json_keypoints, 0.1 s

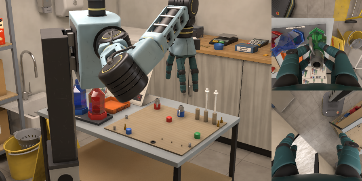R 240 -338 485, 0 0 -100, 0 100 0, 112, tips 19 -66 131, 19 66 131, -19 66 131, -19 -66 131. L -63 744 217, 1 0 -100, -60 80 -1, 7, tips 21 10 128, 19 -13 130, -19 -12 130, -19 13 130. Base. Camera -156 -1362 839, 23 92 -33, 97 -25 -1
{"right": {"points": [240.6, -338.2, 605.1, 240.5, -404.2, 485.2, 240.5, -272.5, 485.0], "thumb": [18.6, -65.9, 131.1], "index": [18.6, 65.7, 131.2], "middle": [-18.6, 65.7, 131.2], "ring": [-18.6, -65.7, 131.2]}, "left": {"points": [-63.7, 744.7, 336.9, -71.1, 755.3, 216.8, -54.8, 733.3, 217.0], "thumb": [20.9, 10.4, 128.5], "index": [18.6, -13.2, 130.3], "middle": [-18.6, -12.4, 129.5], "ring": [-18.6, 12.8, 129.9]}, "base": [0.0, 0.0, 0.000]}

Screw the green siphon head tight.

{"right": {"points": [240.7, -338.3, 605.1, 240.5, -404.3, 485.1, 240.6, -272.6, 485.0]}, "left": {"points": [-63.4, 744.4, 337.3, -68.5, 752.1, 217.3, -57.4, 735.5, 217.4], "thumb": [17.9, -11.1, 116.5], "index": [18.6, 23.8, 104.3], "middle": [-18.6, 21.1, 106.5], "ring": [-18.6, -21.7, 105.9]}, "base": [0.1, 0.2, 0.000]}
